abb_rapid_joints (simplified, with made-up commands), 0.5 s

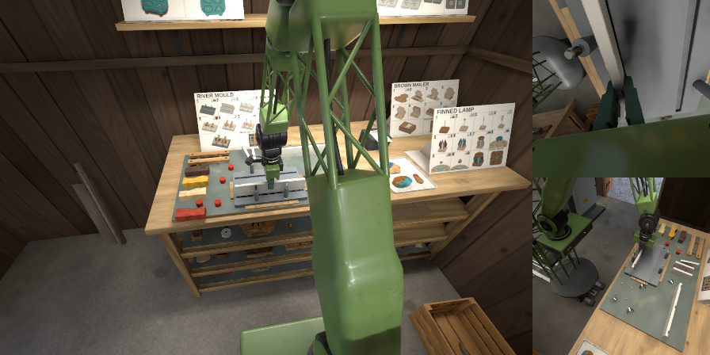R joints -7 29 130 0 21 97, 640 68 913, 0 0 -100, 100 -1 0, 11. Torso joints 606. Base. Camera 22 182 1534, 73 -11 -67, -15 -99 0
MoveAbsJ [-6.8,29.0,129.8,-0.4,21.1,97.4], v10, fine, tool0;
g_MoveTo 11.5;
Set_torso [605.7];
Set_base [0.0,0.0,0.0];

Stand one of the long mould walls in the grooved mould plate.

MoveAbsJ [-6.7,30.4,130.4,-0.4,19.2,97.4], v30, fine, tool0;
g_MoveTo 0.0;
